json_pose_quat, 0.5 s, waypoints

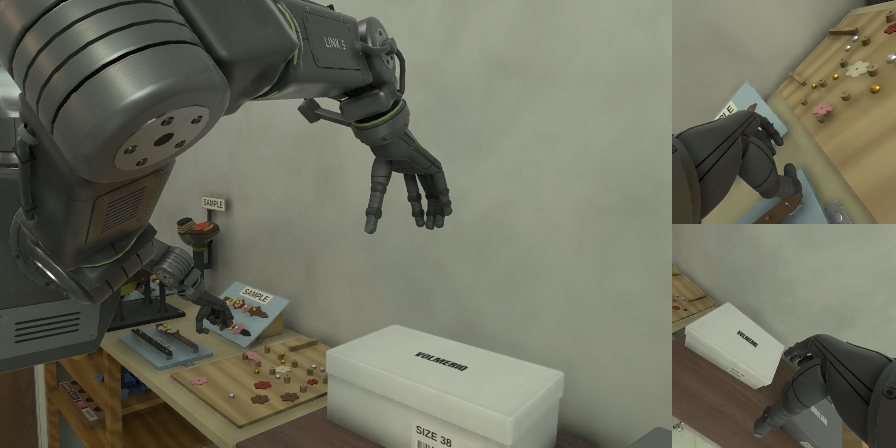R 372 -372 419, 0 0 -100, 100 0 0, 81, tips 13 -10 103, 18 89 104, 3 90 105, -11 90 102, -24 88 86. L 503 302 66, 0 4 -100, -100 2 0, 16, tips 14 -19 91, 14 -59 92, 6 -36 62, -8 -34 55, -18 -33 50. Base. Camera -104 -767 494, 68 72 -13, 73 -68 2
{"right": {"position": [0.372, -0.372, 0.419], "rotation": [0.001, -0.707, -0.707, 0.001], "gripper": 0.081, "thumb": [0.013, -0.010, 0.103], "index": [0.018, 0.089, 0.104], "middle": [0.003, 0.090, 0.105], "ring": [-0.011, 0.090, 0.102], "little": [-0.024, 0.088, 0.086]}, "left": {"position": [0.503, 0.302, 0.066], "rotation": [0.014, -0.698, 0.716, 0.015], "gripper": 0.016, "thumb": [0.014, -0.019, 0.091], "index": [0.014, -0.059, 0.092], "middle": [0.006, -0.036, 0.062], "ring": [-0.008, -0.034, 0.055], "little": [-0.018, -0.033, 0.050]}, "base": [0.000, 0.000, 0.000]}

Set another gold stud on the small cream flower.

{"right": {"position": [0.372, -0.373, 0.419], "rotation": [0.002, -0.707, -0.707, 0.000]}, "left": {"position": [0.526, 0.159, 0.043], "rotation": [0.004, -0.702, 0.712, 0.003], "index": [0.014, -0.059, 0.091], "ring": [-0.008, -0.034, 0.054], "little": [-0.017, -0.033, 0.050]}}
